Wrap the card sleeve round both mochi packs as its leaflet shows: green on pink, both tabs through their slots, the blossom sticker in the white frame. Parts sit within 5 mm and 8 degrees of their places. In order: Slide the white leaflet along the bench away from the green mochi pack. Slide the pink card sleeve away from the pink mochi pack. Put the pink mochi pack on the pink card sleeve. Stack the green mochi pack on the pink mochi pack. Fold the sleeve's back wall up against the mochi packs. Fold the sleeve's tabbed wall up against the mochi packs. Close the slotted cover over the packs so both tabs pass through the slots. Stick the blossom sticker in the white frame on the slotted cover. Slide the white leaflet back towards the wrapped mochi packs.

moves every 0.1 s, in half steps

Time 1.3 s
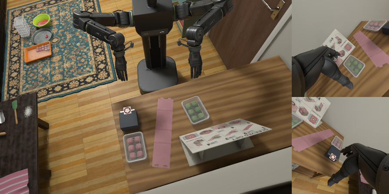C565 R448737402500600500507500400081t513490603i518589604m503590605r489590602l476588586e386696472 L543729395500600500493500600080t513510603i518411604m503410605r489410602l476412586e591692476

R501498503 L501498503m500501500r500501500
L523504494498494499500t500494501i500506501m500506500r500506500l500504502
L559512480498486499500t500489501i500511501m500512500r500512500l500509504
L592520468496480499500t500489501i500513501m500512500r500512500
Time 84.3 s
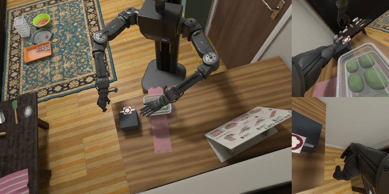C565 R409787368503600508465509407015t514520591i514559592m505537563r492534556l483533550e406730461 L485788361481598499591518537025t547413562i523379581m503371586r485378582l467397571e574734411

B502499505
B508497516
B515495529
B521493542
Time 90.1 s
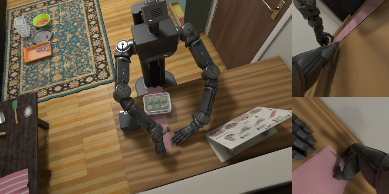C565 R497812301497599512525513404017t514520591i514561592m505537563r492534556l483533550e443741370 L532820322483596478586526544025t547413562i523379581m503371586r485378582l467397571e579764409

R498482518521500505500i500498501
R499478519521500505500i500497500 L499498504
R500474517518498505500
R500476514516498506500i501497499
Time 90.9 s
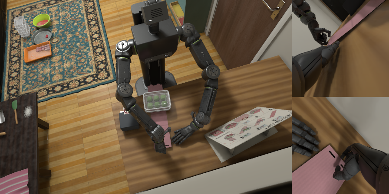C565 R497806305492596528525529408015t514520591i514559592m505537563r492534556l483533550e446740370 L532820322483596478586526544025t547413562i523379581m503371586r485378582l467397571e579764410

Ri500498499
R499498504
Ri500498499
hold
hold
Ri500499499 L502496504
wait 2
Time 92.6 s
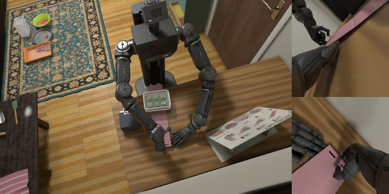C565 R497804306492595530524531408015t514520591i514559591m505537563r492534556l483533550e446739370 L527820320483596478586526544025t547413562i523379581m503371586r485378582l467397571e574764407

R498492506 L481492504
R499492504 L485486504
R500486500496500499500 L491480506e502484494
R499478497491500499500 L496476507
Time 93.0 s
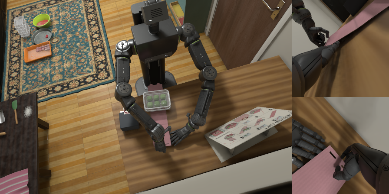C565 R497803306492595529525530408015t514520591i514558591m505537563r492534556l483533550e445738370 L525818320483596477586526544025t547413562i522379582m503371586r485378582l467397571e574763407

R499468494489500498500i500501500 L498474506
R499458494489500498500 L498476506i500502502
R499446502486500495500 L498478506
R491440513482498495500e455456506 L500478507i500501501
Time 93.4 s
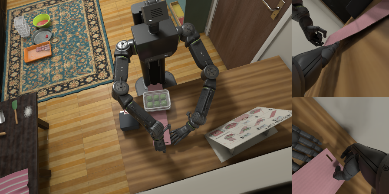C565 R497795304494598521525522406015t514520591i514559592m505537563r492534556l483533550e442734370 L525814321483596478586526544023t547413562i522382584m503371586r485378582l467397571e576760407

R457444517480488494500e420458511 L502474508503506499500i500499498
R419452516481480492500e393466519 L503466507506510499500
R393460512484472492500 L502456508506510499500i500498497
R387464513484472492500 L501450513506510499500i500497496
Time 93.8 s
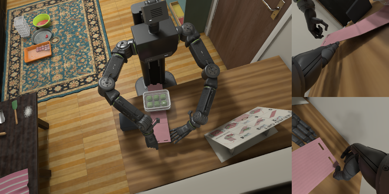C565 R483787306497600509538509408015t514520591i514559592m505537563r492534556l483533550e423727374 L525808322482597481588524540024t547413562i522381582m503371586r485378582l467397571e577757406

R394470525486474493500 L502442518507510497500i500498497
R408472539487478494500 L504436522507510497500
R426480563492484497500 L503432528509510497500
R441486583496490499500 L502430533509510497500
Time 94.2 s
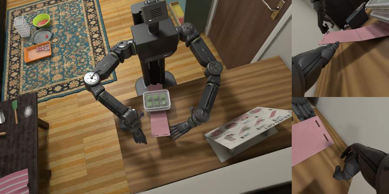C565 R467782314500600500549500413015t514520591i514559592m505537563r492534556l483533550e403727383 L525797326483598487591521536025t547413562i522379580m503371586r485378582l467397571e580751407

R455494602e421502560 L501430537509512497500i501500500e517456504
R463498612e427504562 L501432542508512498500e518456505
R467498617e434510562 L502436547509512497500
R472500614503500499500e439516562 L500440550509510497500i500500501
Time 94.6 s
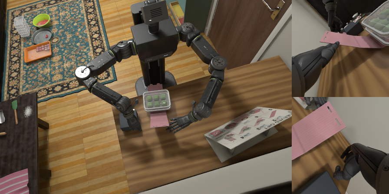C565 R460782333500600499550499413015t514520591i514559592m505537563r492534556l483533550e388728395 L525785333485599493594517530025t547413562i523380580m503371586r485378582l467397571e584742408

R481500579 L499444555508510496500
L497448558505512496500i500499500
R499500512 L496450560503512495500
L496454560503512495500
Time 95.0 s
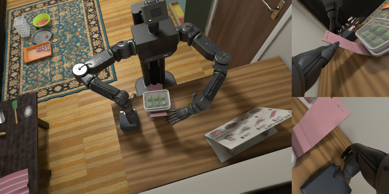C565 R459782340500600500550500413015t514520591i514559592m505537563r492534556l483533550e383730400 L525776343488599496596513524025t547413562i523379581m503371586r485378582l467397571e590736411

L492456565503510495500i500498498e524468521
L490460568502510497500i500499499e526466525
L490466573501510498500e526472525
L490474568501510498500
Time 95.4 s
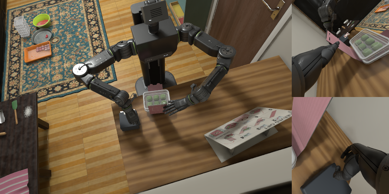C565 R459782341500600501550500413015t514520591i514559592m505537563r492534556l483533550e383730400 L523769355490599498598510518025t547413562i522378580m503371586r485378582l467397571e595730416

L494484549
L498492525502504501500
hold
hold
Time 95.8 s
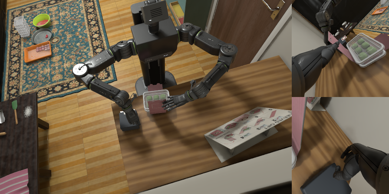C565 R459782340500600501550500413015t514520591i514559592m505537563r492534556l483533550e383730400 L522768360490599499598510516025t547413562i522378580m503371586r485378582l467397571e597729418

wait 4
L502500501
hold
hold
hold
Rt503501501i500503502
